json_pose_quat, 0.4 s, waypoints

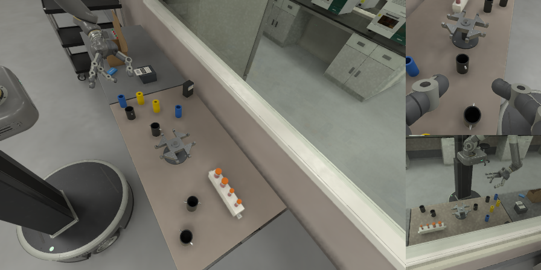R 491 31 257, -2 -84 -55, -100 0 3, 53, tips 0 -43 176, 30 122 159, 0 33 177, -30 122 159. Camera 226 -703 788, 48 38 -79, 72 -69 11
{"arm": {"position": [0.491, 0.031, 0.257], "rotation": [0.347, 0.627, -0.618, 0.325], "gripper": 0.053, "thumb": [0.000, -0.043, 0.176], "index": [0.030, 0.122, 0.159], "middle": [0.000, 0.033, 0.177], "ring": [-0.030, 0.122, 0.159]}}

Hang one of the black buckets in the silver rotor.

{"arm": {"position": [0.480, 0.022, 0.106], "rotation": [0.285, 0.570, -0.739, 0.219], "gripper": 0.059, "thumb": [0.000, -0.042, 0.176], "index": [0.030, 0.125, 0.157], "middle": [0.000, 0.040, 0.178], "ring": [-0.030, 0.125, 0.157]}}
